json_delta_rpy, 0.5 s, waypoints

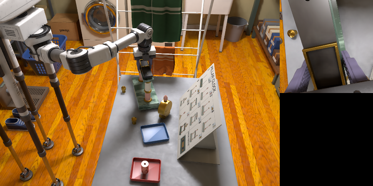R 732 164 204, -4 8 -100, 89 45 0, 54. Camera 1057 -924 1005, -23 72 -66, 96 29 -2

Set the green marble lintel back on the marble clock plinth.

{"arm": {"position": {"x": -0.6, "y": -0.5, "z": 12.0}, "rotation": {"roll": -1.2, "pitch": -0.3, "yaw": -0.4}, "grip": 0.40}}
